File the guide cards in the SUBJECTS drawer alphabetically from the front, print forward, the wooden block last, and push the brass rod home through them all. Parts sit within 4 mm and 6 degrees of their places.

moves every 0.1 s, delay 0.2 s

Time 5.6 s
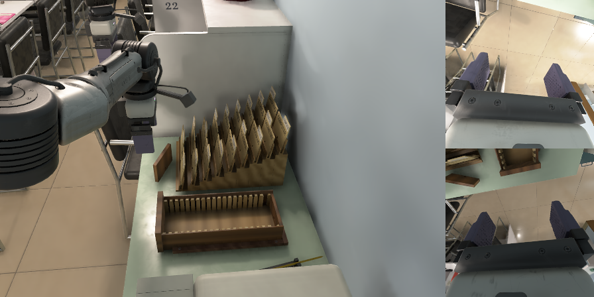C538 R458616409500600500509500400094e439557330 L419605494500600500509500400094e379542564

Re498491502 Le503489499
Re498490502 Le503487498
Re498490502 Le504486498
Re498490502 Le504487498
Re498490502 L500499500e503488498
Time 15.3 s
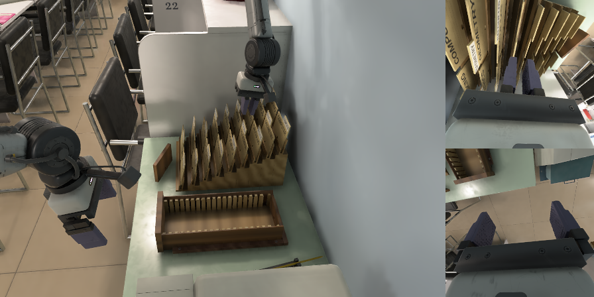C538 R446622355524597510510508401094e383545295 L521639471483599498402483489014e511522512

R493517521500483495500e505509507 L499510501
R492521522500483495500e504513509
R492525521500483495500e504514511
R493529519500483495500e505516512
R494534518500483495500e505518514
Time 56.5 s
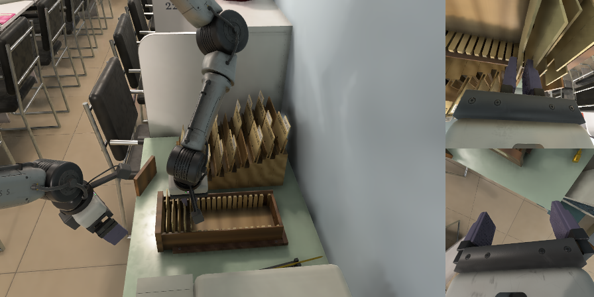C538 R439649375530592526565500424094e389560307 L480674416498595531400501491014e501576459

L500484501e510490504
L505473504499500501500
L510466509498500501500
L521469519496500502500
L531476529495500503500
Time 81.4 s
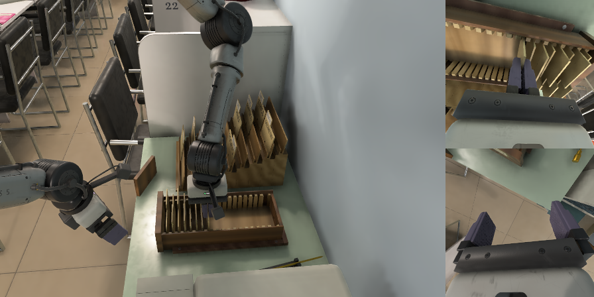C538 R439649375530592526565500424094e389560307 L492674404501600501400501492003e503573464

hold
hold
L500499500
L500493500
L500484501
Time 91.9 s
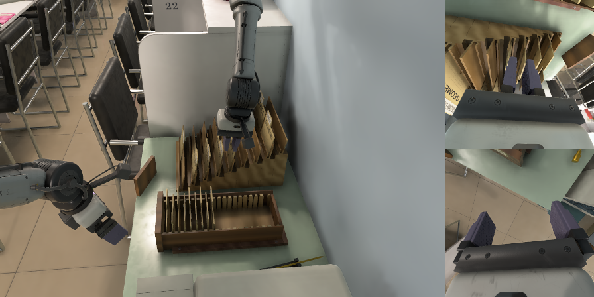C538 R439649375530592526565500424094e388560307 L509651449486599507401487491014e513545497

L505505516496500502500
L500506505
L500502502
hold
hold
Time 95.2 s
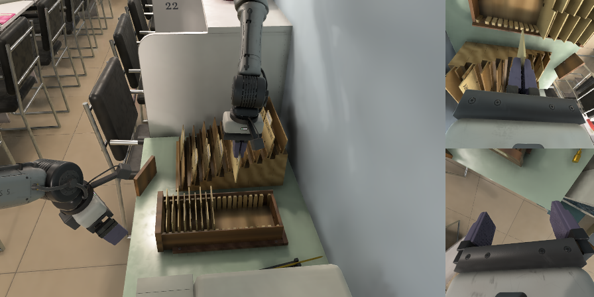C538 R439649375530592526565500424094e389560307 L511644426492600500401492492003e515547490

L477522463500500496500
L484521477
L492517490500500499500
L498510498
hold
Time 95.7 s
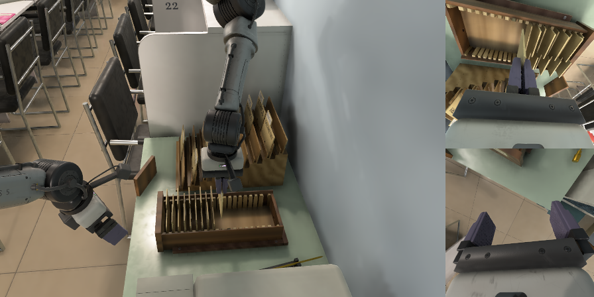C538 R439649375529592526565500424094e389560307 L500654405499600500400499492003e511562472

hold
hold
L501506501
L501513501500500499500
L500518501
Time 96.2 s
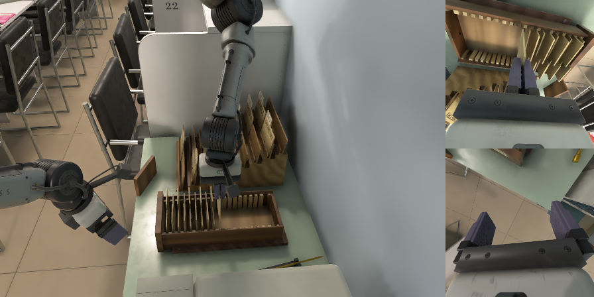C538 R439649375530592526565500424094e389560307 L500657405500600500400500492003e510564471

L500521500
L500525500
L500528500
L500525500
L500518500500500500511
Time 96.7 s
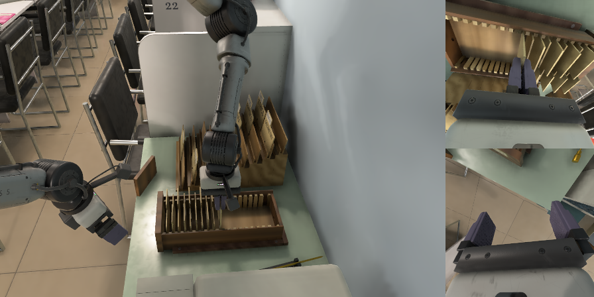C538 R439649375530592526565500424094e389560307 L500668405500600501400500492003e506569468

L500509500
L500503500
hold
hold
hold
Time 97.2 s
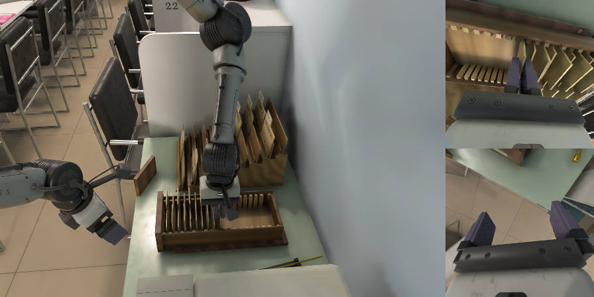C538 R439649375530592526565500424094e389560307 L500675405500600501400500492011e503573464

hold
hold
L500499500
L500493500e506495501
L501484501
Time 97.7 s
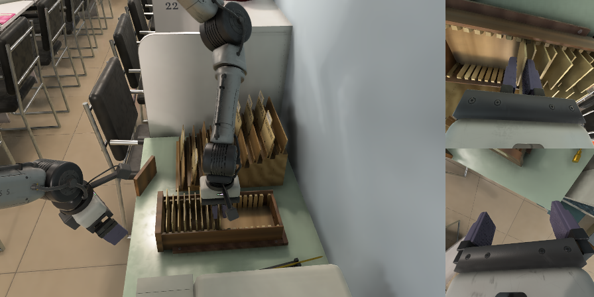C538 R439649375530592526565500424094e388560307 L500675405500600501400500492014e503573464

L503472506501500500500
L505465515502500501500
L510470530502500502500
L515479543503500503500
L517485551504500503500
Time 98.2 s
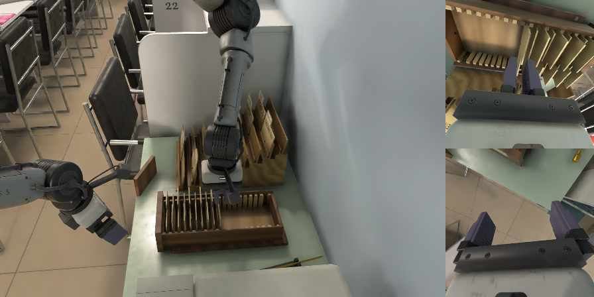C538 R439649375530592526565500424094e388560307 L501662409500600502400500492014e508567470

L517486552504500503500
L518487552504501504500
L518487552505501504500
L518486552505500503500
L518486552504500503500
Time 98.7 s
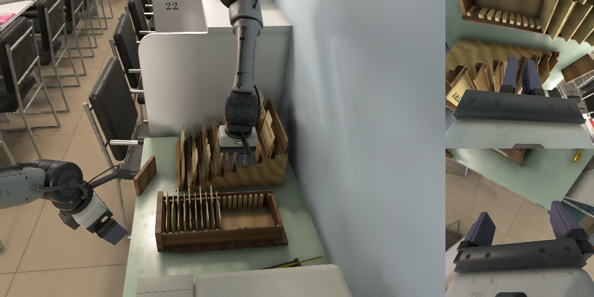C538 R439649375530592526565500424094e388560307 L511654436494599509400495493014e513552488

L518486552504500503500
L518486552504500503500
L518486552505501503500
L518487552505501503500
L518487551504500503500
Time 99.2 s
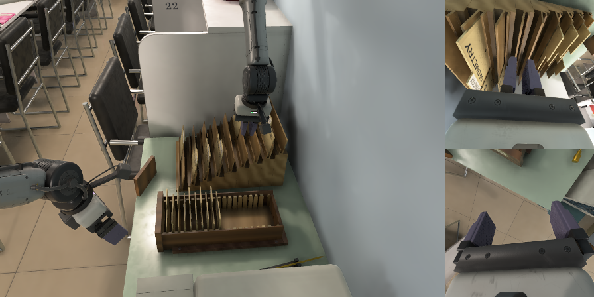C538 R439649375530592526565500424094e388560307 L521647463489598517401490492014e513538502

L518486552504500503500
L518486552504500503500
L518486551504500503500
L517488549504501503500
L515492545504501503500
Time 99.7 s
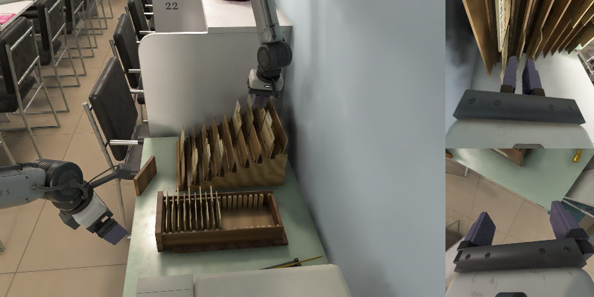C538 R439649375530592526565500424094e388560307 L532639491484596524401486492014e511526511

L510500532503500502500
L504506518502500501500
L501506506
hold
hold
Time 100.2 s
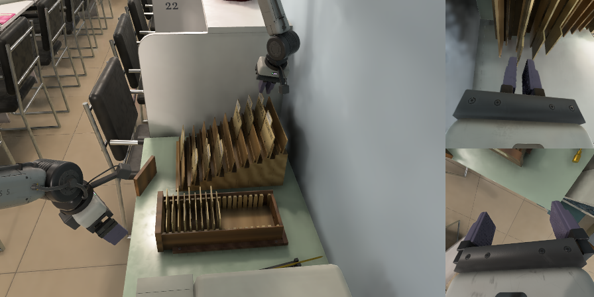C538 R439649375530592526565500424094e388560307 L537638508481594529402482492014e510524513

hold
L499503500
L498508500
L497514499
L497517499e504514491
L497515499
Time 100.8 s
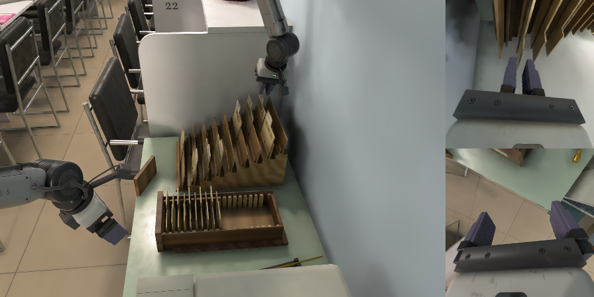C538 R439649375530592526565500424094e388560307 L537640508481594530402482492014e510525512

L499510499
hold
L499502500
L500500500
L500500500500500500486
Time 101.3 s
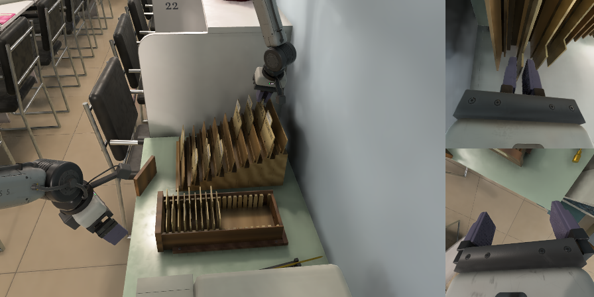C538 R439649375530592526565500424094e389560307 L536646508481594530402482492014e511530509

hold
hold
hold
hold
hold
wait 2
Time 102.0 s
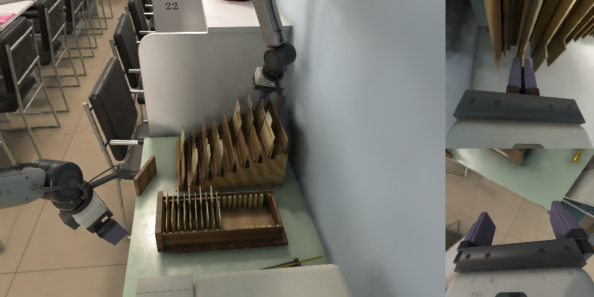C538 R439649375530592526565500424094e388560307 L536646508481594530402482492003e511530509

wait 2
L501493500
L501483500
L502469500
L501458498
L496451495
L487453491500500499500
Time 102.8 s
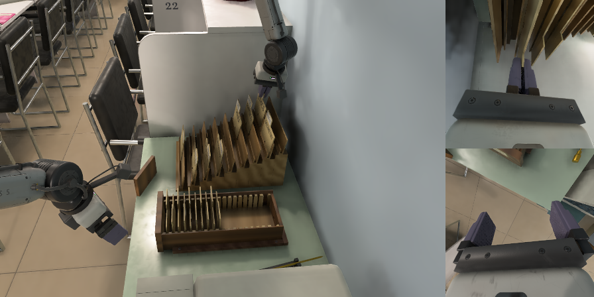C538 R439649375530592526565500424094e388560307 L536639508481594530402483492003e511524512

L474468486500500498500
L464486480500500498500
L457505477500500498500
L456518476500500498500
L458525474500500498500
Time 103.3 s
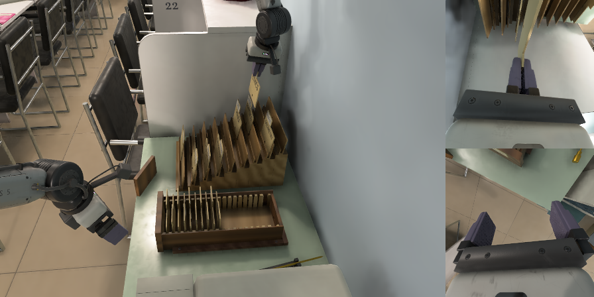C538 R439649375530592526565500424094e388560307 L527620502484594530401486492003e507507520

L461526470500500498500
L467524464500500498500
L473521458500499497500
L480517452500499497500
L487514449501500497500
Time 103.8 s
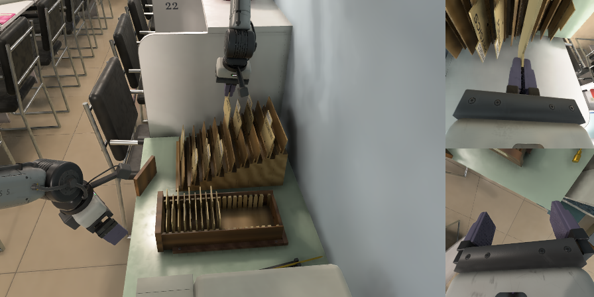C538 R439649375530592526565500424094e389560307 L505632487488595530401490492003e509518516

L494510447e509534473
L499507446500500498500
L504504445500500498500
L506503445500500498500
L507503445500500498500
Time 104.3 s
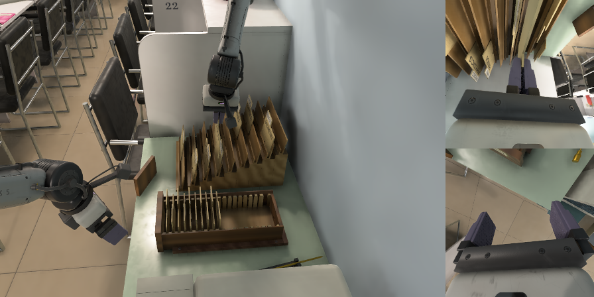C538 R439649375530592526565500424094e388560307 L499639460492595531401495491003e513537503

L506504446500500498500
L506508446500500498500
L506514449500500498500
L504525460500501498500
L503534473e493523467
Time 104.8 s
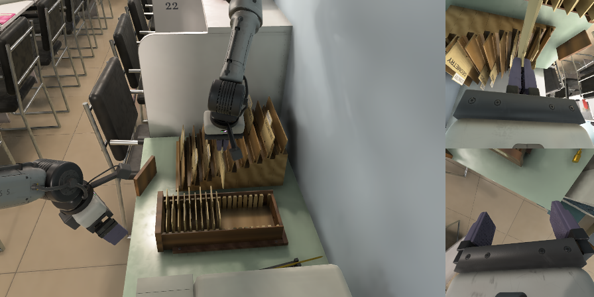C538 R439649375530592526565500424094e389560307 L501641431495595531400498491003e515552484

L501532487500500499500e493517478
L501522495e495510489
L500510500
L500503501
hold
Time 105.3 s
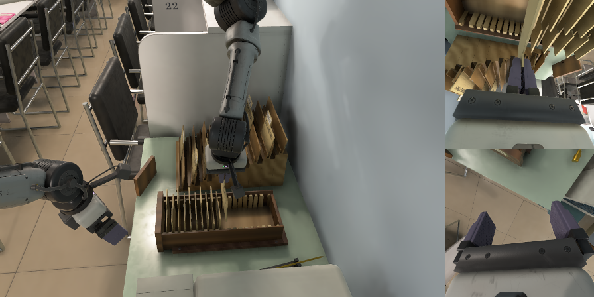C538 R439649375530592526565500424094e389560307 L502655418497595532400500491003e512563469

hold
L500506500
L501513500
L500518500
L500521500
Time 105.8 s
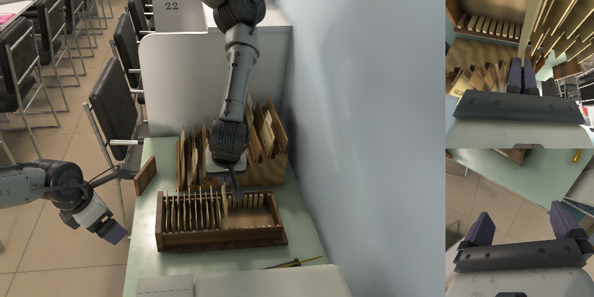C538 R439649375530592526565500424094e389560307 L502658418497595531400500492003e511563468

L499525501
L499528500
L500524500
L500518500500500500511
L501509500
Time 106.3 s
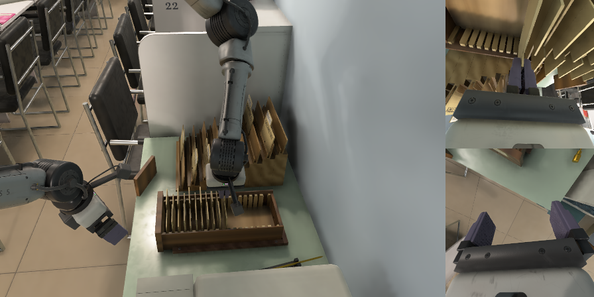C538 R439649375530592526565500424094e389560307 L502670418497595532400500492003e507570464

L500503500
hold
hold
hold
hold
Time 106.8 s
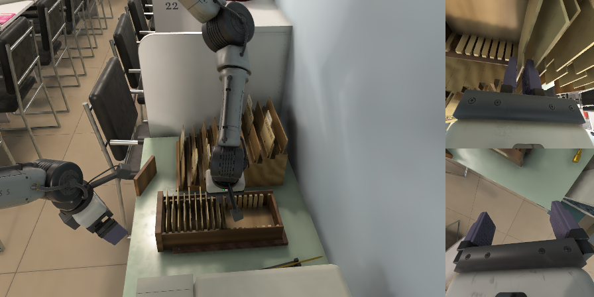C538 R439649375530592526565500424094e389560307 L502674418497595531400500491014e504572462

hold
L500493500
L500485500
L500472503499500500500
L497463508
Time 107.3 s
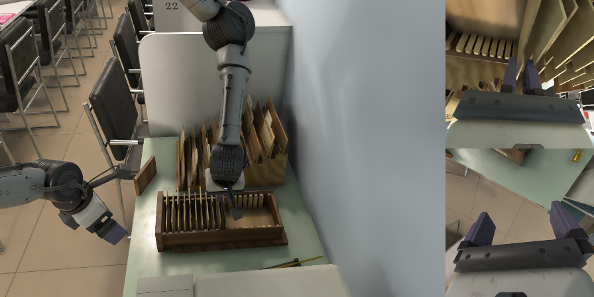C538 R439649375530592526565500424094e389560307 L502672418497595531400500492014e505572462

L491466521497500501500
L485476533496500502500e508476539
L480488544495499503500e503478542
L479497547494499503500e498481542
L477502549494499503500e495483540
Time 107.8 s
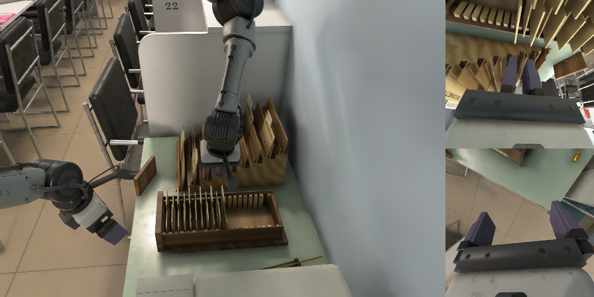C538 R439649375530592526565500424094e388560307 L498657429496596527400498492014e511562476

L477503548493499503500
L479503547493500503500
L479504548494500503500
L478505548494499503500
L478506547494499504500
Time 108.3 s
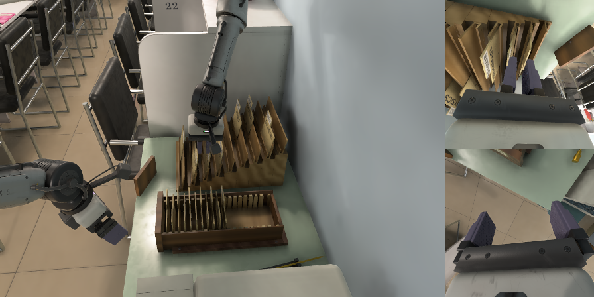C538 R439649375530592526565500424094e388560307 L487658454491598515401492491014e509552497

L479507547493500503500
L479508547493500503500
L479509544494499503500
L482511538495499502500
L487512526497500501500
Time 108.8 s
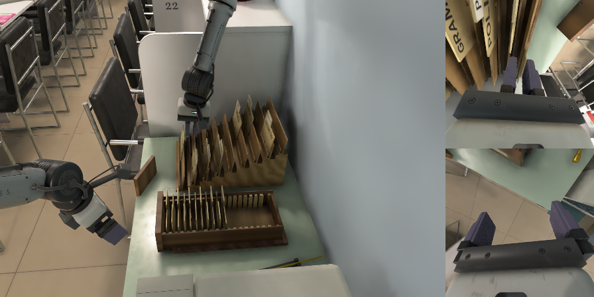C538 R439649375530592526565500424094e389560307 L476661480484599503402485492014e504544510

L492512514499500501500
L497508504
hold
L500500500500500500500
hold
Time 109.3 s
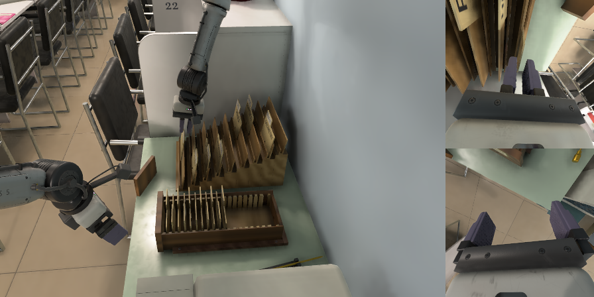C538 R439649375530592526565500424094e388560307 L471667489482598499402482492014e500545514

L500501499
L499507499
L497514499
L496518499
L496517499
L498510500
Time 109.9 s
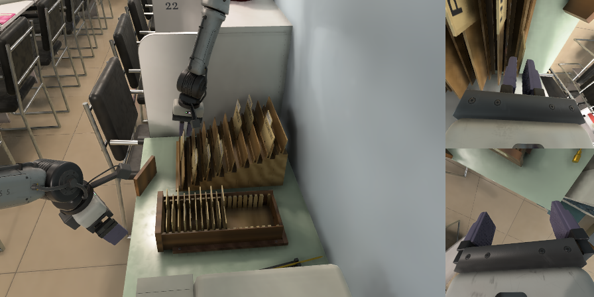C538 R439649375530592526565500424094e388560307 L471670489482598499402482492014e499548513

hold
hold
L500500500500500500486
hold
hold
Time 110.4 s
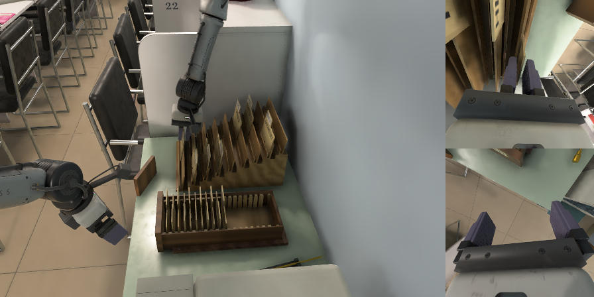C538 R439649375530592526565500424094e389560307 L470674489482598499402482492014e498552512

hold
hold
hold
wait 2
L501493500
L502484500
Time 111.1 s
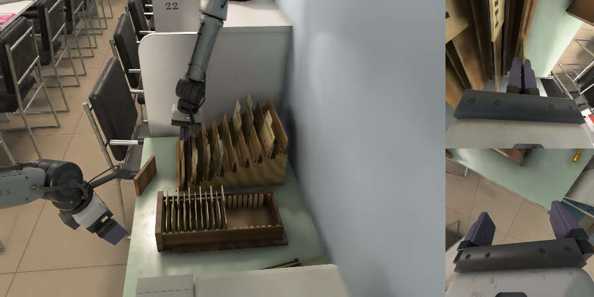C538 R439649375530592526565500424094e388560307 L470674489482598499402482492002e498552511

L504470499
L505458496
L508452489
L510453480499500499500
L511460469
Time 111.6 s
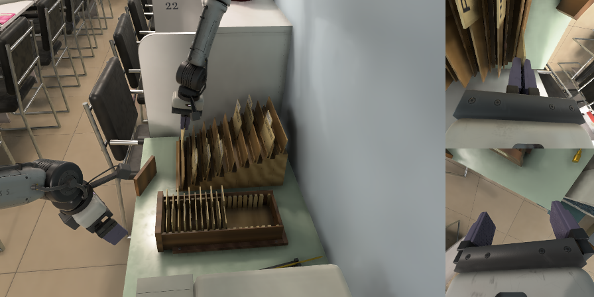C538 R439649375530592526565500424094e388560307 L472660488483598499402483492002e501542515

L513469460500500498500
L514480452
L514489448500500498500
L515496447500500497500e507521481
L516500447500500497500e508524477
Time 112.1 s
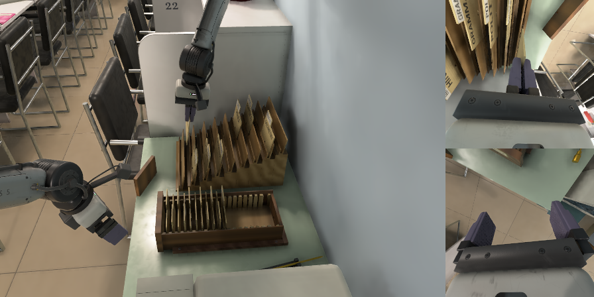C538 R439649375530592526565500424094e388560307 L478643468485599499401485492002e506532515

L518502447500500497500
L519502448500500497500
L521503450500500497500
L523503451500500497500
L526504451500500496500
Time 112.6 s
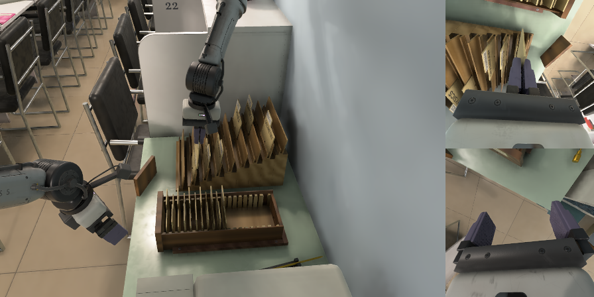C538 R439649375530592526565500424094e388560307 L486643440490600499401490492002e509544503

L528504453501500496500
L530505455501500496500
L530508457500500496500
L526517465500500497500e502515466
L519525475500500498500
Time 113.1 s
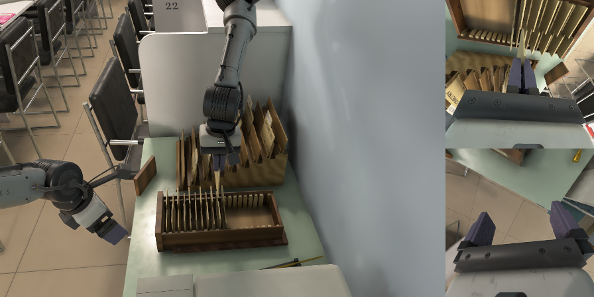C538 R439649375530592526565500424094e388560307 L500645415497600500400497492002e512556486

L510525487
L503520495500500499500
L501511500
hold
hold
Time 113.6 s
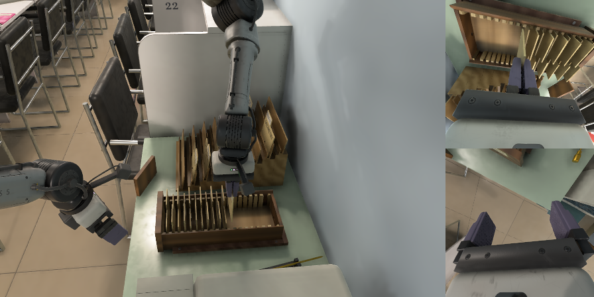C538 R439649375530592526565500424094e388560307 L507656405500600500400500492002e510563473

hold
L500506501
L500513501
L499519500
L499521500
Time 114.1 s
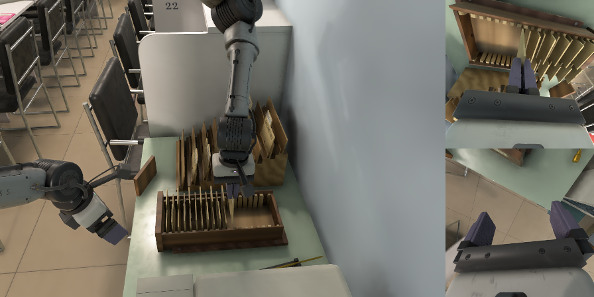C538 R439649375530592526565500424094e388560307 L508658405500600500400500492002e510564472

L500525500
L500528500
L500525500
L500518500500500500511
L500509500
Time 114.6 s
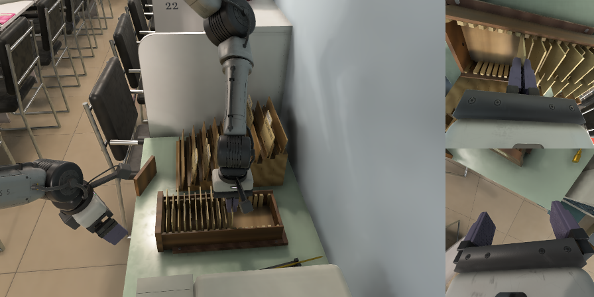C538 R439649375530592526565500424094e389560307 L507671405500600500400500492002e505570467

L500503500
hold
hold
hold
hold
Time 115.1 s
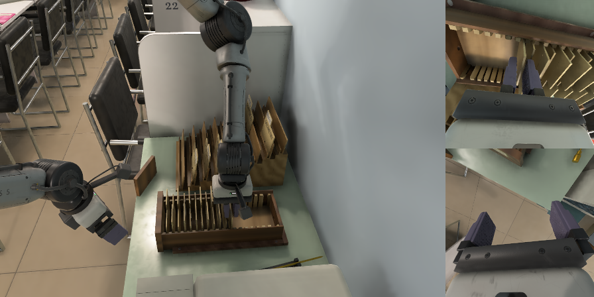C538 R439649375530592526565500424094e389560307 L507675405499600500400500492013e503573465

hold
L500493500
L500484501
L502471503
L505462508
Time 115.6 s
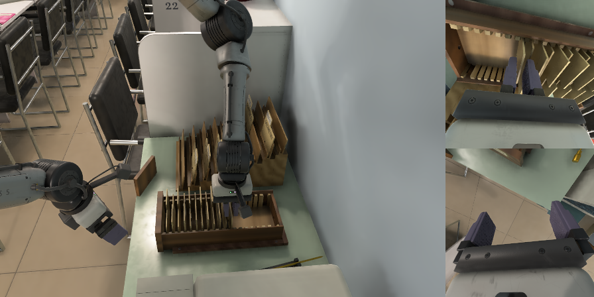C538 R439649375530592526565500424094e388560307 L507673405499600500400499492013e504572465

L510461520500500501500e517471529
L515466533500500503500e516467534
L519474542500500503500
L520482546499500504500
L519486547499500504500
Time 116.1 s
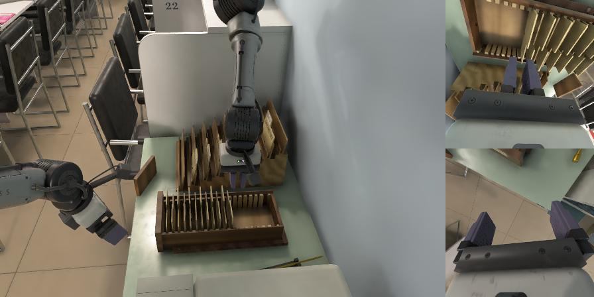C538 R439649375530592526565500424094e388560307 L512654416498600500400498492013e511560478

L521487547500500503500
L521486546500500503500
L521486547500500504500
L521486548500500504500
L522487547499500504500
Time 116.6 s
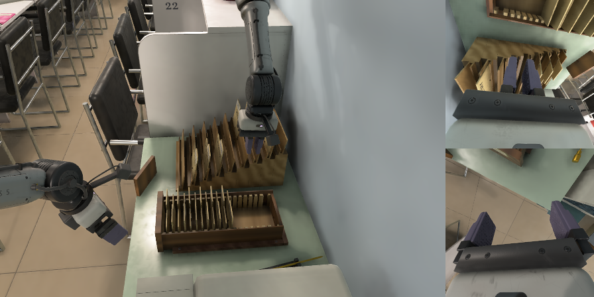C538 R439649375530592526565500424094e388560307 L524647440492600499401491492013e514545496

L521487547499500503500
L521487546500500503500
L520488544500500503500
L517492540500500503500
L511500528500500502500
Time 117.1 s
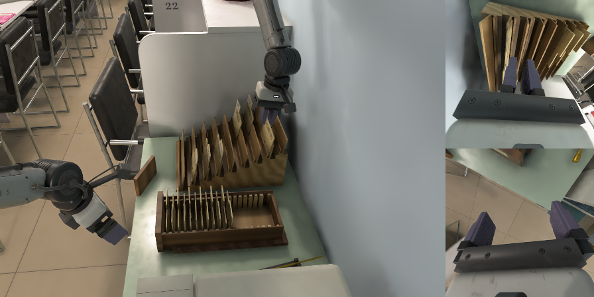C538 R439649375530592526565500424094e388560307 L536639465485599499401485492013e512531507

L505506515
L500506505
hold
hold
hold
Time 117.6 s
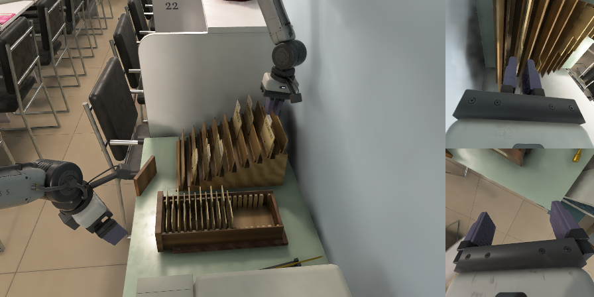C538 R439649375530592526565500424094e388560307 L540640475483598498402483492013e512529509

L499507499
L498515499500500501500
L497519499
L498517499
L499510499
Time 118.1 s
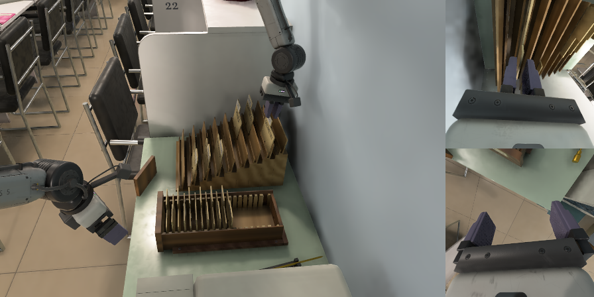C538 R439649375530592526565500424094e389560307 L539644475482598498402482492013e512531508

L499504499
hold
L500500501500500500486
hold
hold
hold
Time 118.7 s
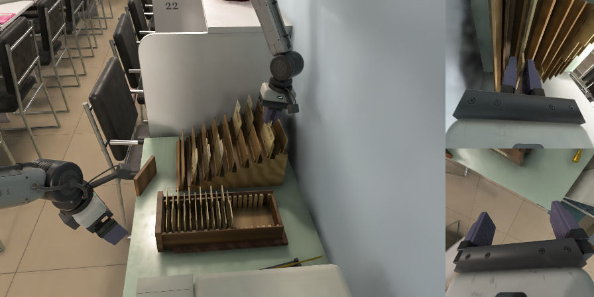C538 R439649375530592526565500424094e389560307 L539648475482598498402482492013e511535506

hold
hold
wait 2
L501493500
L501484499
L501471496500500499500
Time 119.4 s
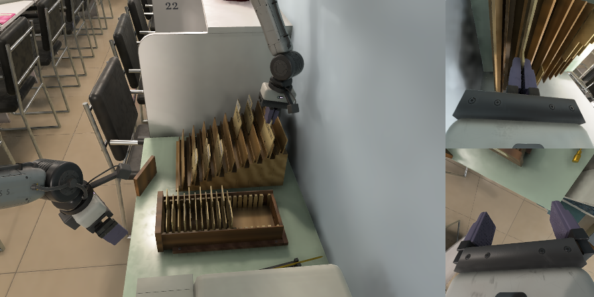C538 R439649375530592526565500424094e388560307 L539648475482598498402482492003e511535506

L498465490
L492473478500500498500
L485487466501500497500
L479501456501500497500
L477510453500500496500e506518485
